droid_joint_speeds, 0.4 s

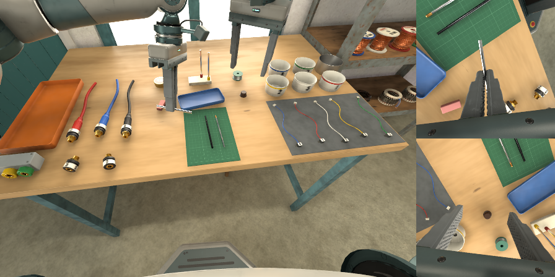R joints 112 31 -98 94 -72 92 -87, 619 -155 149, 1 -1 -100, 51 86 0, 82. L joints 101 20 -94 92 116 -101 -36, 538 76 84, -31 11 -94, -90 30 33, 5. Torso joints 534. Camera 131 -6 452, 61 -4 -79, -6 -100 0

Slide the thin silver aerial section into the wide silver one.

[0.12, -0.06, -0.18, 0.31, 0.08, -0.27, 1.68, 0.54, -0.03, 0.21, -0.05, -0.25, 0.38, 0.11, 0.68, 1.00, -0.001]
